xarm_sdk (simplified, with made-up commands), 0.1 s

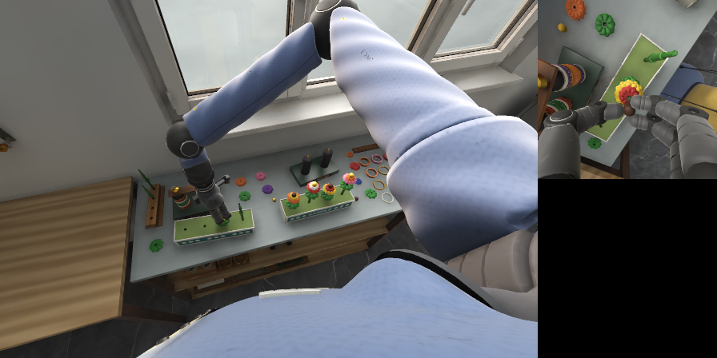R 534 71 908, 0 1 -100, -91 -42 0, 7, tips 0 -16 158, 15 13 159, -15 13 160. Base. Head -15 55. Camera 127 -21 1655, 55 -15 -82, -26 -97 0
arm.set_servo_cartesian([534.2, 71.0, 908.2, -179.9, 0.4, -65.1])
arm.set_gripper_position(38)
arm.move_thumb(0.0, -16.2, 158.4)
arm.move_index(15.2, 13.4, 159.5)
arm.move_middle(-15.2, 12.8, 159.6)
base.move(0.0, 0.0, 0.0)
head.move(-15.0, 55.0)

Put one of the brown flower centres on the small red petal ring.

arm.set_servo_cartesian([540.2, 61.0, 904.1, -179.9, 0.4, -65.1])
arm.set_gripper_position(19)
arm.move_thumb(0.0, -14.0, 157.0)
arm.move_index(15.2, 11.6, 158.5)
arm.move_middle(-15.2, 11.3, 158.9)
head.move(-14.9, 54.9)
